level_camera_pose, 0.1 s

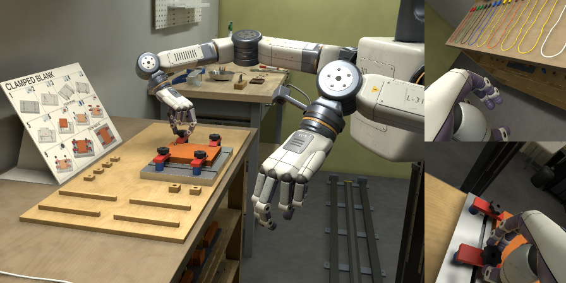R -84 405 1459, 3 100 -1, 90 -3 -43, 25, tips 14 28 124, 25 67 125, 6 67 124, -10 42 56, -22 41 51. L 111 328 704, -4 100 -1, 73 4 68, 32, tips 15 -23 124, 23 -70 126, 6 -70 125, -10 -40 66, -22 -39 59. Base. Camera 494, 1 29 96, 100 -3 0
R479601615503600499590497457025t500500500i500500500m500500500r500500500l500500500 L528582426496600499573504568032t500500500i500500500m500500500r500500500l500500500 B500500500

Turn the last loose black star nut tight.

R479601615501600497554497416010t505533486i497482494m500484493r500501499 Ll500500499
